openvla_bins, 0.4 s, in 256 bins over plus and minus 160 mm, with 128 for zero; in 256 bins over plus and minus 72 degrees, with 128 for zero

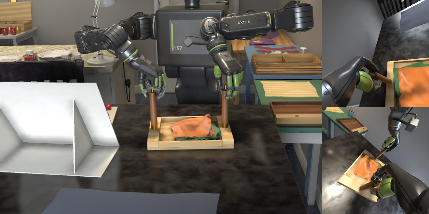R -28 -40 1306, 5 94 35, 100 -2 -7, 17, tips 15 30 125, 24 62 126, 7 63 126, -10 40 66, -22 39 60. L 210 -42 1295, 5 94 35, -49 -28 82, 19, tips 15 -30 124, 23 -64 125, 6 -63 125, -10 -40 66, -21 -39 59. Base. Camera 1482, -4 -94 -35

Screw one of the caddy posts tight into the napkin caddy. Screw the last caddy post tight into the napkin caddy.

128 128 128 129 153 138 0 129 142 122 126 118 125 128 118 124 128 128 126 129 128 126 128 128 128 129 154 138 0 130 107 118 127 139 124 128 139 124 128 128 124 129 127 124 128 128 128
